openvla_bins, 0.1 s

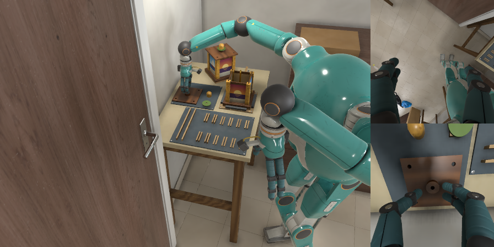R 12 -191 1818, 5 75 66, -30 64 -71, 40, tips 0 -29 145, 12 28 147, -12 28 147. L 211 125 890, 5 74 67, -18 -65 74, 126, tips 0 75 145, 12 -74 147, -12 -74 147. Base. Camera 1111, -5 -75 -66

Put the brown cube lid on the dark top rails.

127 133 132 128 128 128 80 128 128 128 128 128 128 128 128 128 128 128 128 128 128 128 255 128 128 128 128 128 128 128 128 128 128 128 128
